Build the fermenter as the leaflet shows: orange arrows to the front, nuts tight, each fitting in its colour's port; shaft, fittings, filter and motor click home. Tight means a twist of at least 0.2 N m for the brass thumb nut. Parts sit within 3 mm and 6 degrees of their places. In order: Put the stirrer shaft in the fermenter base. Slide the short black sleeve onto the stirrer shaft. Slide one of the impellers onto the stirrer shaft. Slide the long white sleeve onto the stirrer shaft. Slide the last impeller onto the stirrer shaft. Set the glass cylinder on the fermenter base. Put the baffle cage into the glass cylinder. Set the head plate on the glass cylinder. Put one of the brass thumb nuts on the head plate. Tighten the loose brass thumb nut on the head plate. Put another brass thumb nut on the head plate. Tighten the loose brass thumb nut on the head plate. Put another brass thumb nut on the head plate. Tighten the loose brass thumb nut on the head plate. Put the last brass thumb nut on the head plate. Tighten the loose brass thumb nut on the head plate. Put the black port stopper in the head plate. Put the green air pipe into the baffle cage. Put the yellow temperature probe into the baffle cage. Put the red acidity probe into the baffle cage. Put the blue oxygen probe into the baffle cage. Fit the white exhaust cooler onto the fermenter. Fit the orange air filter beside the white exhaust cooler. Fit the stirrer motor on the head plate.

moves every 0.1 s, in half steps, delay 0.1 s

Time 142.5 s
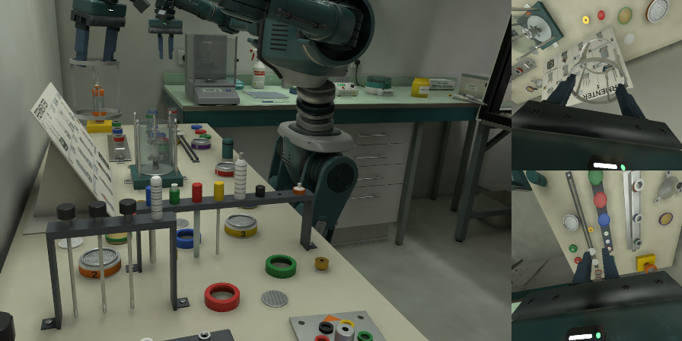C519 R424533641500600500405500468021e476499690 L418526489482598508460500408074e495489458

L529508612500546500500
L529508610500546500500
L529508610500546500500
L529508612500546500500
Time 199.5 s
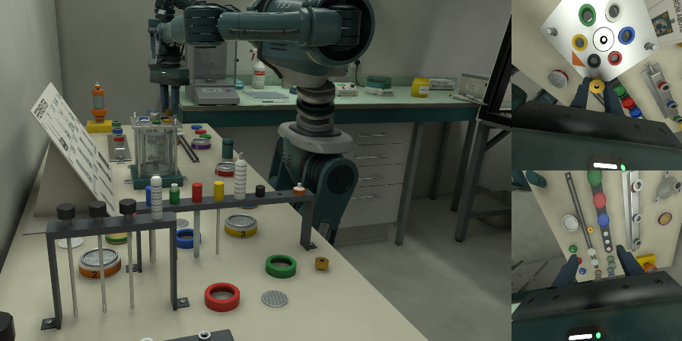C519 R424533641500600500405500469070e476499690 L440566564501600500425500566026e473503497

L498502499499608502500
L498502499499608502500
L498502499500608500500
L498502499500608500500
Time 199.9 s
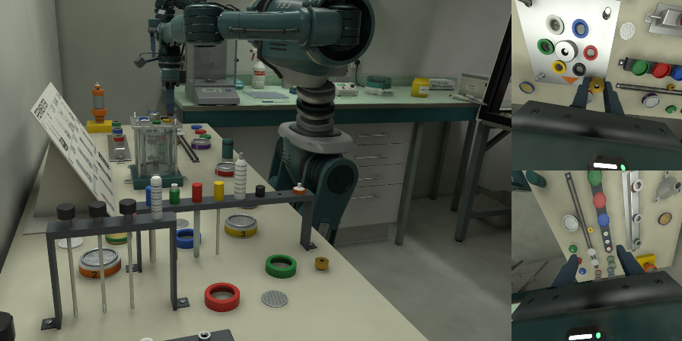C519 R424533641500600500405500469070e476499690 L440566564500600500494500600026e473503497

L498502499499608502500
L498502499500608500500
L498502499500600500500
L498502499499564502500
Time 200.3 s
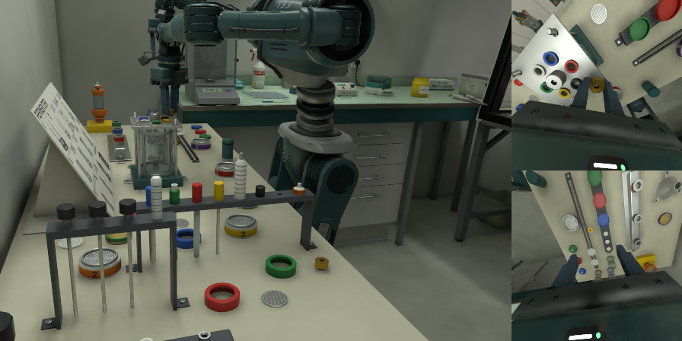C519 R424533641500600500405500469070e476499690 L440566564500600500566500575026e473503497

hold
L498502499500504500500
hold
hold
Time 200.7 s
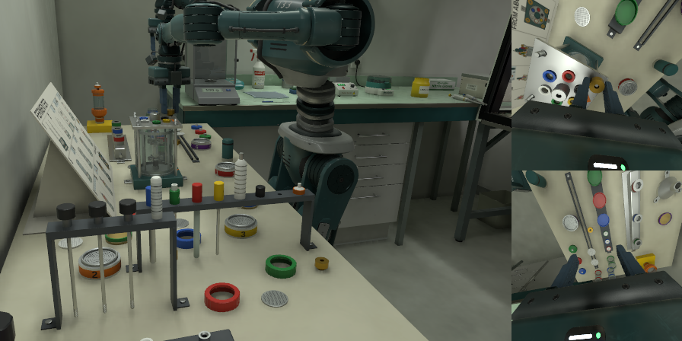C519 R424533641500600500405500469070e476499690 L440566564500600500579500561026e473503497

L498502499500500500510
L498502499500500500508
hold
hold
L502498501500492500500
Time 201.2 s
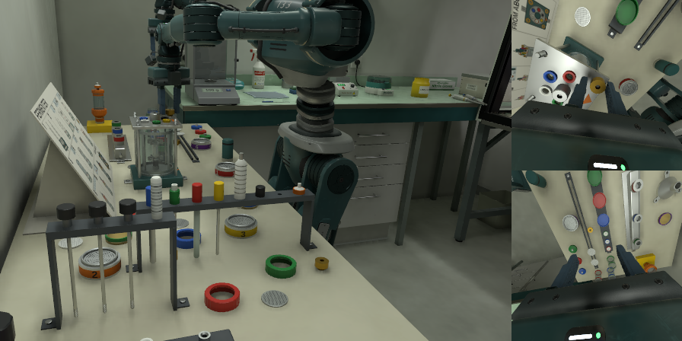C519 R423533641500600500405500469070e476499690 L440566563500600500579500561034e473503497

L502498501500456500500
L499500502500416500500
L499500502500396500500
L500500500500392500500
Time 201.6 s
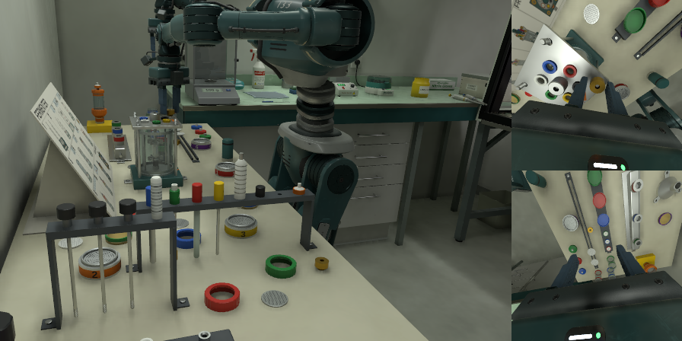C519 R423533641500600500405500469070e476499690 L440566563500600500549500587034e473503497

L500500500500392500500
L500500500500392500500
L500500500500392500500
L500500500502392501500
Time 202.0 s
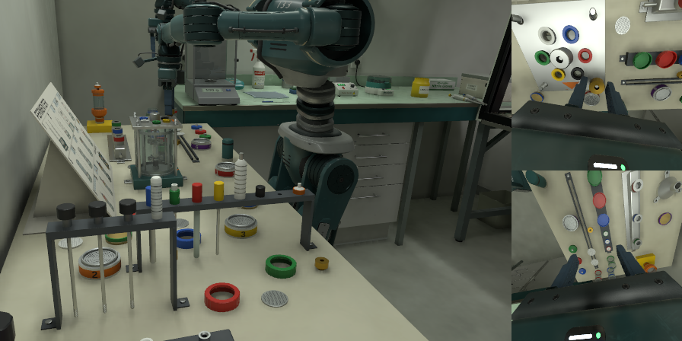C519 R423533641500600500405500469070e476499690 L440566563500600500473500596034e473503497

L500500500502392501500e500512500
L500500500500392500500
L500500500500392500500
L502500501500394500500
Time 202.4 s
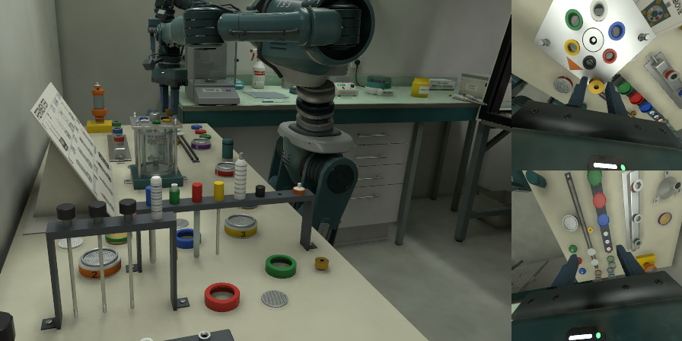C519 R423533641500600500405500469070e476499690 L440566563500600500413500549034e473505497

L500500500500394500500
L500500500500392500500
L500500500502392501500
L500500500502392501500
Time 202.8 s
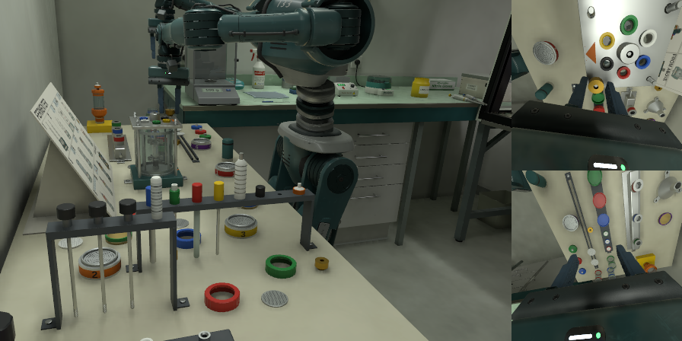C519 R423533641500600500405500469070e476499690 L440566564500600500404500473034e473505497

L500500500500392500500
L500500500500392500500
L500500500500392500500
L500500500500392500500
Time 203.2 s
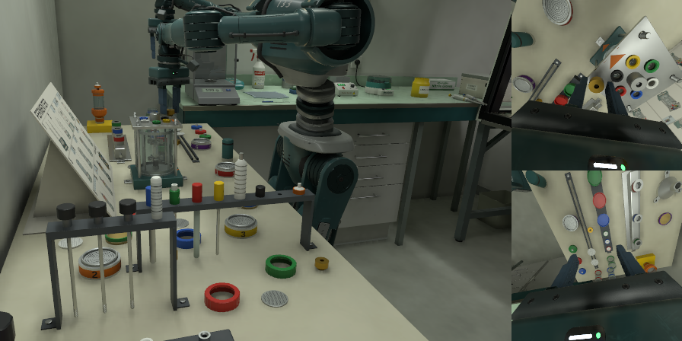C519 R423533641500600500405500469070e476499690 L440566564500600500451500413034e473506497

L500500500500392500500
L499500502502392501500
L499500502502392501500e499500502
L500500500500392500500
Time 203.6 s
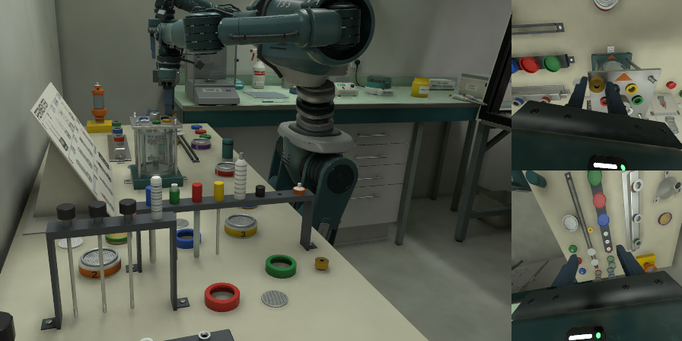C519 R423533641500600500405500469070e476499690 L440566564500600500527500404034e473507497

L500500500500392500500
L500500500501392498500
L500500500501394498500
L500500500500400500500
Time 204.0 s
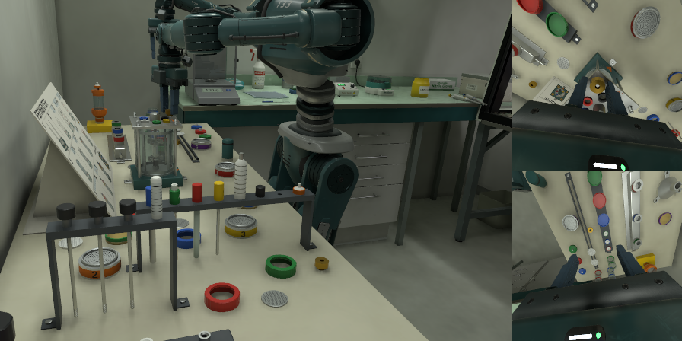C519 R423533641500600500405500469070e476499690 L440566564500600500587500451034e473508497

L500500500499436502500
L500500500500476500500
L500500500500496500500
hold
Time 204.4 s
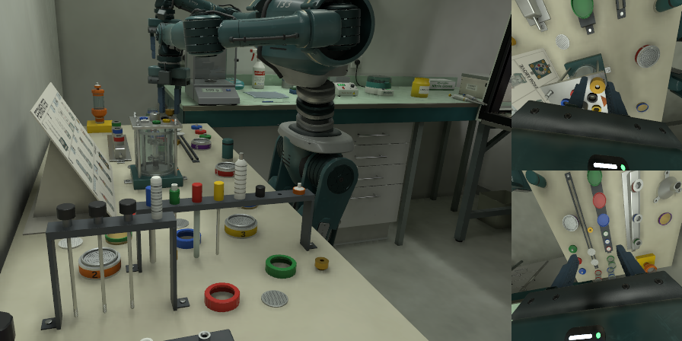C519 R423533641500600500405500469070e476499690 L440566564500600500599500488034e473508497

hold
L500500500500500500466
hold
hold
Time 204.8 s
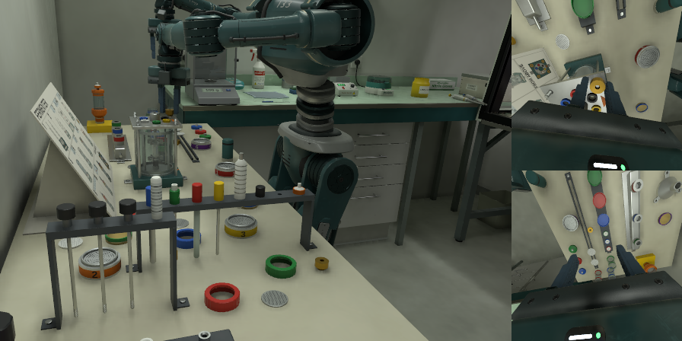C519 R424533641500600500405500469070e476499690 L441566564500600500599500488026e473508497

hold
L497500501502508501500
L497500501502544501500
L497500501500584500500
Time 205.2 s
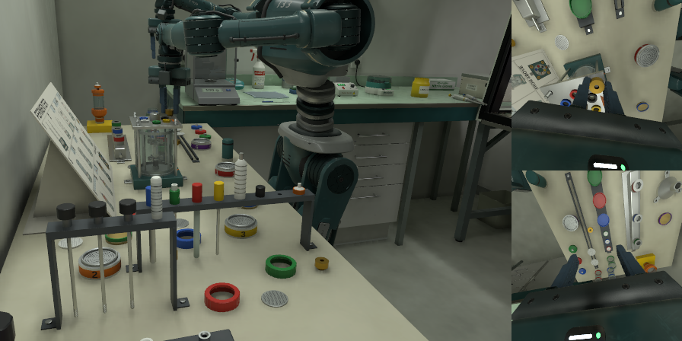C519 R424533641500600500405500469070e476499690 L441566564501600500597500475025e473508497

L497500501499604502500
L497500501499608502500
L497500501500608500500
L497500501500608500500
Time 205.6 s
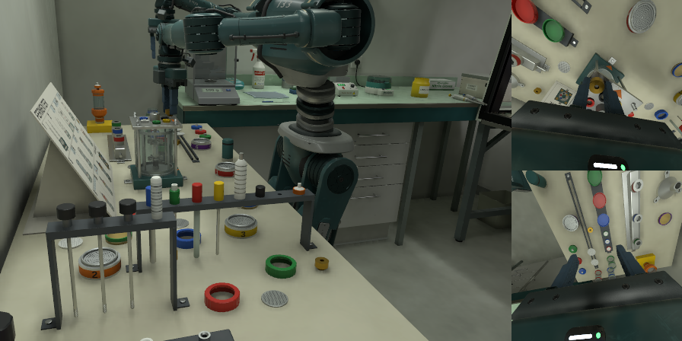C519 R424533641500600500405500469070e476499690 L441566564500600500553500415025e473507497

L497500501499610502500
L497500501499610502500
L497500501500608500500
L497500501500608500500
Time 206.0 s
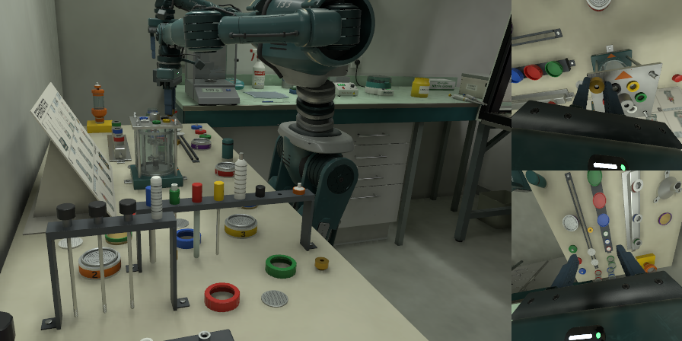C519 R424533641500600500405500469070e476499690 L441566564501600500478500402025e473506497

L497500501499610502500
L497500501499610502500
L497500501500608500500
L497500501499608502500
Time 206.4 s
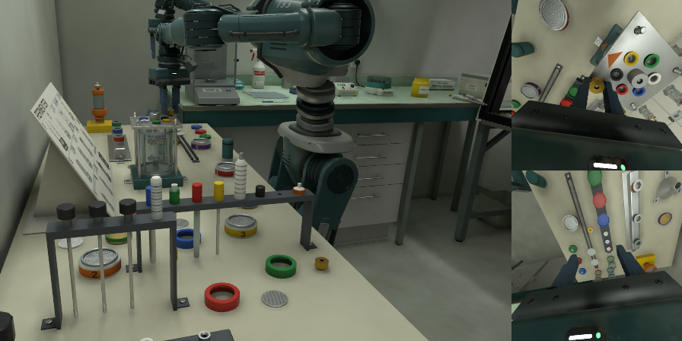C519 R423533641500600500405500469070e476499690 L440566564501600500415501447025e473505497

L497500501499610502500
L497500501500610500500
L497500501500608500500
L497500501499608502500
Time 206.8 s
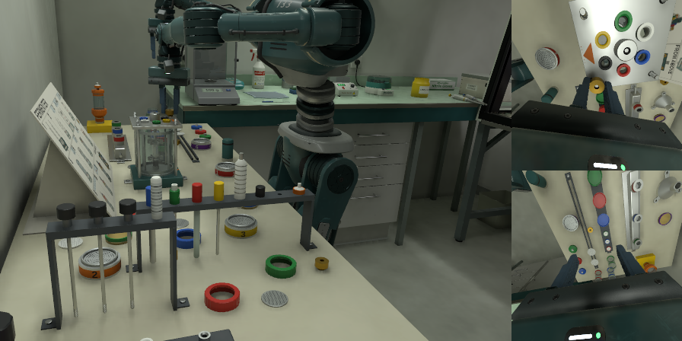C519 R424533641500600500405500469070e476499690 L440566564500600500403500523025e473504497

L497500501500608500500
L497500501500608500500
L497500501500608500500
L497500501500608500500
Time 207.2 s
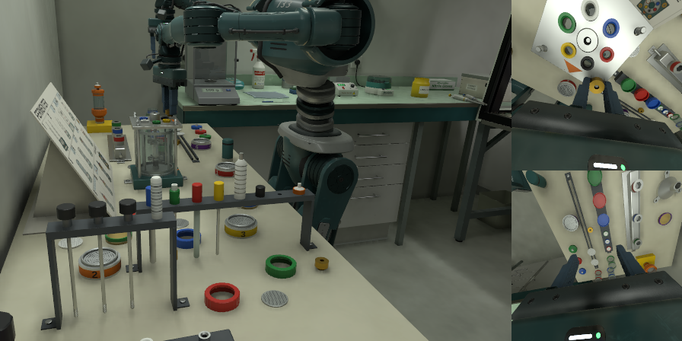C519 R424533641500600500405500469070e476499690 L440566564500600500447500585025e473504497

L497500501500608500500
L497500501499608502500
L497500501499608502500
L497500501500608500500
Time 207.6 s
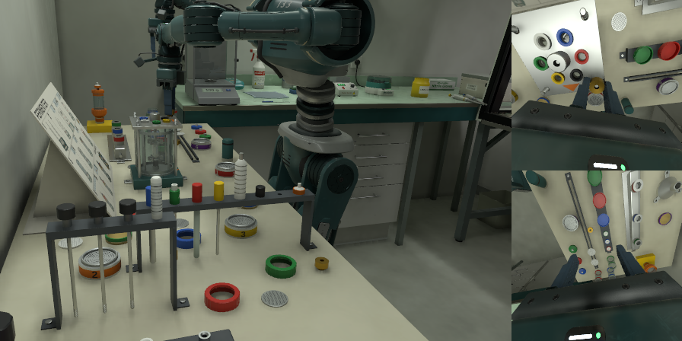C519 R423533641500600500405500469070e476499690 L440566564500600500522500597025e473503497

L497500501500608500500
L498500499499600502500
L498500499499564502500
L498500499500526500500
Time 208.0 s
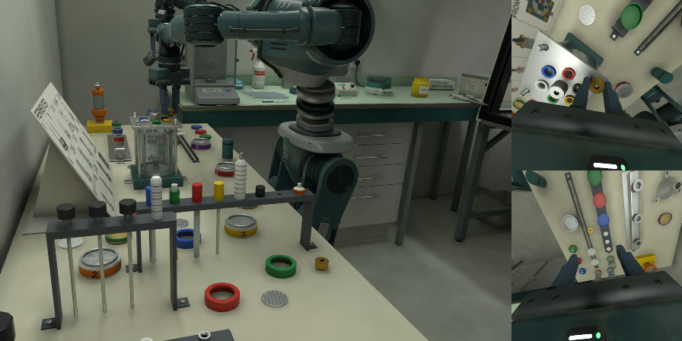C519 R423533641500600500405500469070e476499690 L440566564500600500577500563025e473503497

hold
hold
L497500501499498502510
L498500499499498502509
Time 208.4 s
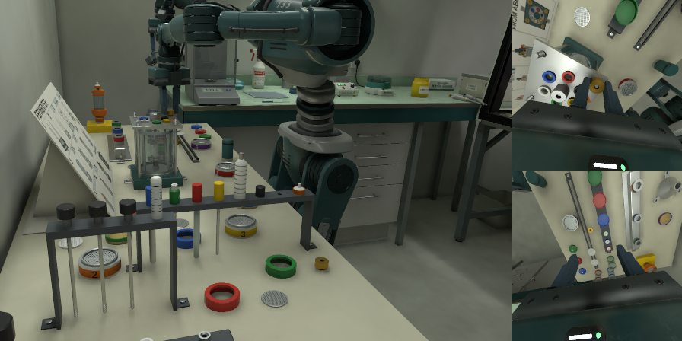C519 R423533641500600500405500469070e476499690 L440566564500600500579500561030e473503497

hold
hold
L500500500501492498500
L500500500501456498500
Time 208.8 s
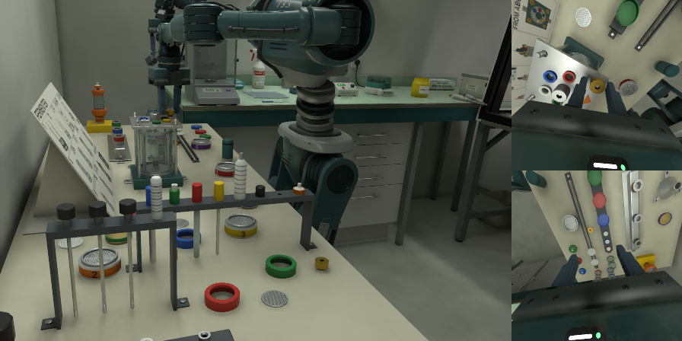C519 R423533641500600500405500469070e476499690 L440566563500600500578500563034e473503497

L500500500500418500500
L502500501500398500500
L501500503500392500500
L500500500502392501500
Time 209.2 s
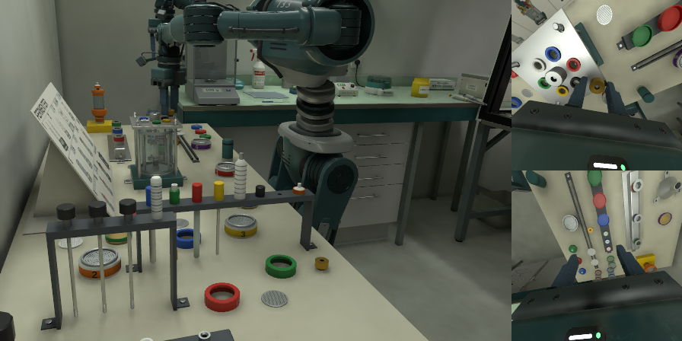C519 R423533641500600500405500469070e476499690 L440566564500600500521500598034e473503497

L500500500502392501500
L500500500500392500500
L500500500500392500500
L500500500500392500500
